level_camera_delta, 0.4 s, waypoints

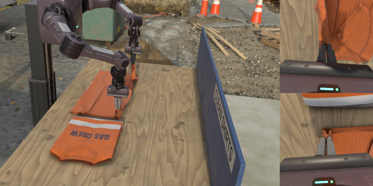R -77 798 1493, 1 100 0, -99 1 11, 4. L -9 718 1999, 1 100 0, -99 1 12, 4. Base. Camera 867, 2 43 90, 100 -5 0

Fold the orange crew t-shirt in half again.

R473509503499500488496 L424526510498501488501
